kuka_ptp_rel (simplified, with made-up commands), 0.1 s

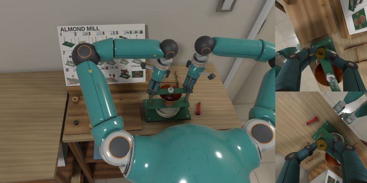R joints 131 67 -75 119 114 -93 -53, 406 -112 182, 0 0 -100, -71 70 0, 19, tips 0 -19 145, 12 18 146, -12 18 146. L joints 140 52 -83 112 -66 96 65, 406 66 182, 3 17 -98, 92 -40 -4, 20, tips 0 20 144, 12 -18 146, -12 -17 146. Torso joints 369. Base. Camera -191 206 890, 63 -8 -77, -9 -100 2

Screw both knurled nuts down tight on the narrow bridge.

R: PTP_REL {A1 1.26, A2 0.37, A3 -1.48, A4 0.08, A5 0.58, A6 0.91, A7 11.52}
R: GRIP(4.6)
L: PTP_REL {A1 -1.09, A2 0.80, A3 1.96, A4 2.00, A5 -1.81, A6 0.01, A7 -10.47}
L: GRIP(5.7)
